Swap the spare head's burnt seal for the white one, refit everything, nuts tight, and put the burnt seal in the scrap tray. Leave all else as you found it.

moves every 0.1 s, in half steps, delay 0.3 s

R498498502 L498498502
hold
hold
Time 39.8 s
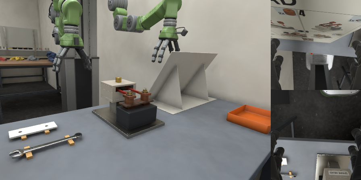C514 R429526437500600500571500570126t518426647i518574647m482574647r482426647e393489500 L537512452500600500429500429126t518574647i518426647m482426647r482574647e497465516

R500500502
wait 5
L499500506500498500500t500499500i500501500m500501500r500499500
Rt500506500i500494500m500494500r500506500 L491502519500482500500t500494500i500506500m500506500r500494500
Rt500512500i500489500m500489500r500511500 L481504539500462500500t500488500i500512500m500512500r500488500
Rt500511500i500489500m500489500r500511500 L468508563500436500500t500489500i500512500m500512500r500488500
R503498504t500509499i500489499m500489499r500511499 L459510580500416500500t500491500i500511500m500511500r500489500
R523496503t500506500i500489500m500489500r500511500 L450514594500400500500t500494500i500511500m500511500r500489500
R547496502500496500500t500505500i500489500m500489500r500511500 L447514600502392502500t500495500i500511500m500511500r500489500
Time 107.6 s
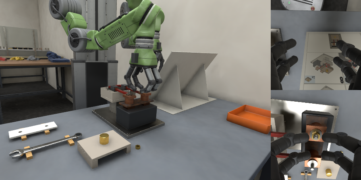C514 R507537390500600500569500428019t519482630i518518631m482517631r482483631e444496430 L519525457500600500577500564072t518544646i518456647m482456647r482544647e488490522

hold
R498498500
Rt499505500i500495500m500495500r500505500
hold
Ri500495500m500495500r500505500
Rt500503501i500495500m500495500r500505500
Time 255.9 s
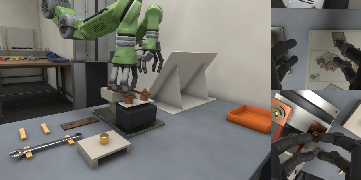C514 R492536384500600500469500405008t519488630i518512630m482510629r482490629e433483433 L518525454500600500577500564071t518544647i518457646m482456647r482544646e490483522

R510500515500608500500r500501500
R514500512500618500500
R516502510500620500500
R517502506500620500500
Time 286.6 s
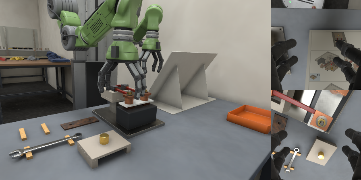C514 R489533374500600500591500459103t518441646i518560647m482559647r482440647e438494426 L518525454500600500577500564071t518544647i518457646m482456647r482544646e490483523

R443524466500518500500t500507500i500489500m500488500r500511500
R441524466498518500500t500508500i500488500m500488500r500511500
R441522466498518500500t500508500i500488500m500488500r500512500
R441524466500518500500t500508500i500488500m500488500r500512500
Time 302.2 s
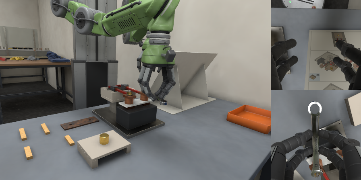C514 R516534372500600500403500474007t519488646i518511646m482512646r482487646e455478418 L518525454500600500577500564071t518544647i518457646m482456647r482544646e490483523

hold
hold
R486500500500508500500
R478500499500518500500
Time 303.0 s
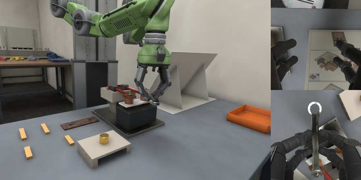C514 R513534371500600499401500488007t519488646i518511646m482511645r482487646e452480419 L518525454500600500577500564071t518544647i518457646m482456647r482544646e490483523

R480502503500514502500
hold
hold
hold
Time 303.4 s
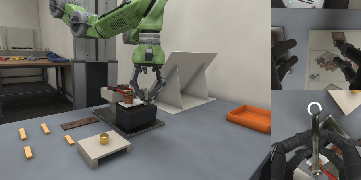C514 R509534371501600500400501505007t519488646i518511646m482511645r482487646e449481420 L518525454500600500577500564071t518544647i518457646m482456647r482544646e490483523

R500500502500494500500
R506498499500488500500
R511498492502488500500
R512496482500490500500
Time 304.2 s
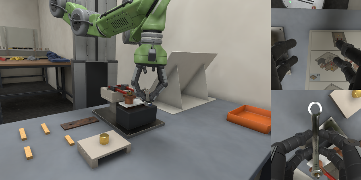C514 R511534368500600500400500500007t519488645i518512646m482511645r482487646e452480418 L518525454500600500577500564071t518544647i518457646m482456647r482544646e490483523

R536456529500452498500
R539472533500450498500
R539490531500450500500
R540498527500448500500
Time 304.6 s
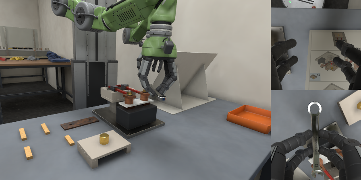C514 R517528367500600500402500480007t519488645i518511646m482512646r482488646e456475415 L518525454500600500577500564071t518544647i518457646m482456647r482544646e490483523

R538506527500448500500
R538506527500450498500
R538512529500450500500
R536516529500450500500
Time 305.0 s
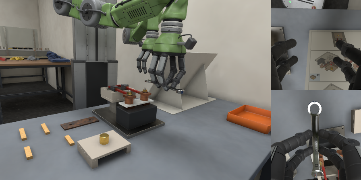C514 R525526373500600500416500446007t519488645i518511646m482512646r482488646e461471417 L518525454500600500577500564071t518544647i518457646m482456647r482544646e490483523

R530526526500458498500
R523532519500468498500
R512522511
R502508502500494498500
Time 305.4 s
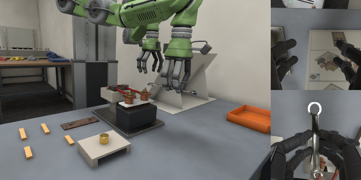C514 R533530379499600500441499420007t519488645i518511646m482512646r482488646e467468418 L518525454500600500577500564071t518544647i518457646m482456647r482544646e490483523

hold
hold
hold
hold
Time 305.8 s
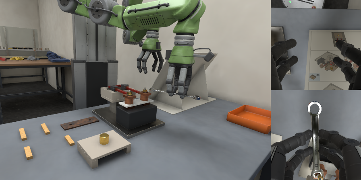C514 R536534381500600500450499413007t519488645i518511646m482512646r482488646e469469419 L518525454500600500577500564071t518544647i518457646m482456647r482544646e490483523

hold
R496496501
hold
R496498501
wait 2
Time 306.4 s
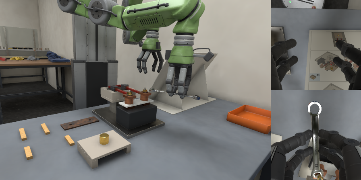C514 R536534381500600500450500414007t519488645i518511646m482512646r482488646e468469419 L518525454500600500577500564071t518544647i518457646m482456647r482544646e490483523

R488502504t500513495i500483492r500519491
R479504507
R475504508
R479498507
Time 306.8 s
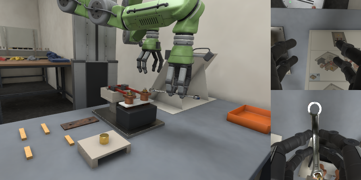C514 R536534381500600500450500414007t519488645i518511646m482512646r482488646e468469419 L518525454500600500577500564071t518544647i518457646m482456647r482544646e490483523

R479500507
R480498505
R486498504
hold
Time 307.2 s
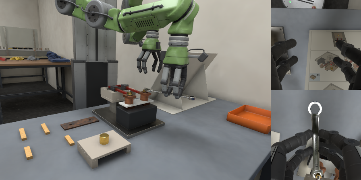C514 R532535382500600500450500414007t519488646i518512646m482512646r482488646e465472420 L518525454500600500577500564071t518544647i518457646m482456647r482544646e490483523

hold
R491498493500512502500
R486498484500524500500
R483498480500526500500
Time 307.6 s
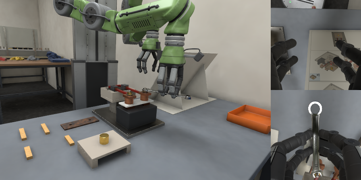C514 R530534382500600500449500414007t519488646i518512646m482512646r482488646e462473421 L518525454500600500577500564071t518544647i518457646m482456647r482544646e490483523

R481498480500524500500
R479498481500524500500
R477500481500524500500
R477500481500522500500
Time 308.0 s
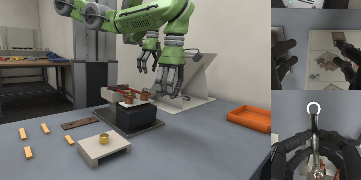C514 R528534380500600500439500420007t519487646i518511646m482512646r482488646e462474420 L518525454500600500577500564071t518544647i518457646m482456647r482544646e490483523

R477500483500522500500m500485494
R482500488
R487500492498506502500
hold
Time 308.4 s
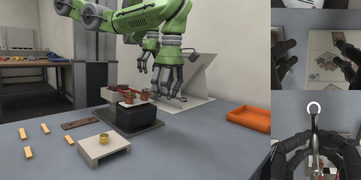C514 R526534377500600500428501431007t519487646i518511646m482511645r482487646e460474419 L518525454500600500577500564071t518544647i518457646m482456647r482544646e490483523

hold
R485500492500510500500
R478500487500518500500
R474500485498522500500
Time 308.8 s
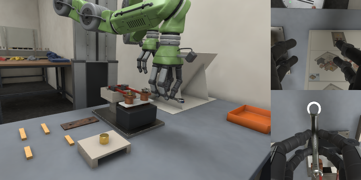C514 R525534376500600500423500436007t519487646i518511646m482511646r482487646e460475419 L518525454500600500577500564071t518544647i518457646m482456647r482544646e490483523

R474500487498522502500
R474500487500522502500t500515493i500485493m500487495
R474500489500522502500
R474502489500522500500
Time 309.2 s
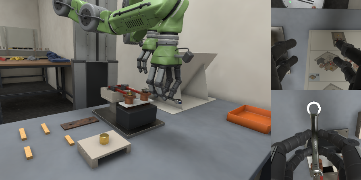C514 R523534375501600500418501443007t519487647i518510646m482511646r482486646e458476418 L518525454500600500577500564071t518544647i518457646m482456647r482544646e490483523

R475502491498520500500
R479500493
R483500494500506502500
hold
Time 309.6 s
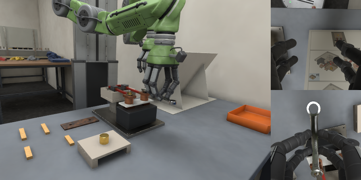C514 R520534373500600500410500457007t519487647i518510646m482511646r482486646e457477418 L518525454500600500577500564071t518544647i518457646m482456647r482544646e490483523

hold
R483500496498506500500
R477500495498514500500
R475502493500518502500
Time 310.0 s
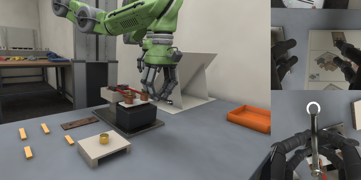C514 R519534373500600500408500462007t519487647i518510646m482510646r482486646e456477418 L518525454500600500577500564071t518544647i518457646m482456647r482544646e490483523

R475502493500518502500i501486494
R473502494500518502500
R475502495500516502500
R479502497500510502500
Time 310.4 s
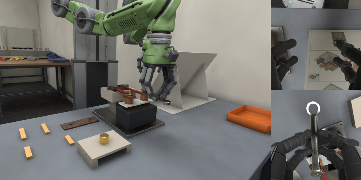C514 R517534372501600500405500469007t519486647i518510645m482510646r482486646e455478418 L518525454500600500577500564071t518544647i518457646m482456647r482544646e490483523

hold
hold
hold
R492500501500496500500i501488494m501488495
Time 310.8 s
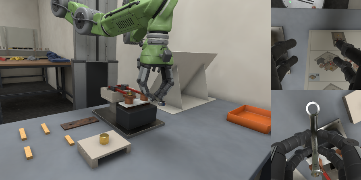C514 R515534371500600500402500478007t519486647i518510646m482510646r482486646e454478418 L518525454500600500577500564071t518544647i518457646m482456647r482544646e490483523

R500500502500490500500
R505500503500486500500
R510500503500486502500t500516492i501486493r501521490
R515498492
R517496479498496500500t499514493i501483492m501486493
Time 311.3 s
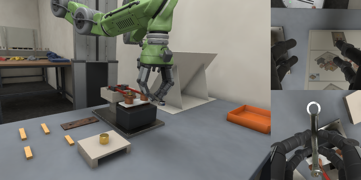C514 R516534372500600500403500475007t519487646i518511646m482511646r482486646e454478418 L518525454500600500577500564071t518544647i518457646m482456647r482544646e490483523

R512488472498502498500t499513494i501481492m501484493r501519492
R500476472500508498500
R475458479500522498500
R449446485500534500500t500512494i501481492m501482492r501517492
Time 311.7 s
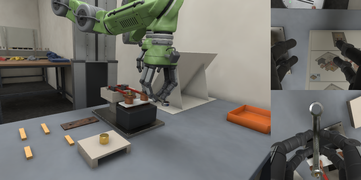C514 R518535370499600500405499469007t518490645i518513646m482512647r482488645e457476416 L518525454500600500577500564071t518544647i518457646m482456647r482544646e490483523

R432460489500544500500
R426480488500548500500
R425498486500550502500
R427502484500550502500
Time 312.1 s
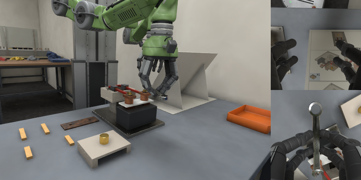C514 R515527365500600500402500482007t518489645i518513646m482513647r482489646e456474414 L518525454500600500577500564071t518544647i518457646m482456647r482544646e490483523

R427502484500550502500
R427504486500550500500
R430514488500548500500
R432528489502544502500
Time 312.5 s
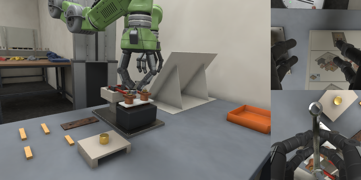C514 R500525362500600499401500517007t518489645i518513646m482513647r482489646e447478416 L518525454500600500577500564071t518544647i518457646m482456647r482544646e490483523

R446536491502536502500
R463538493500524502500
R481524497498512500500
hold
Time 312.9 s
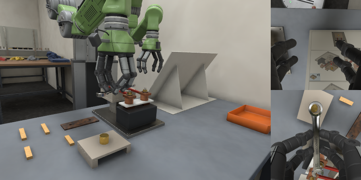C514 R486528359500600500413501549007t518489645i518513646m482513647r482489646e439483418 L518525454500600500577500564071t518544647i518457646m482456647r482544646e490483523

R498500502500500500500
hold
hold
hold
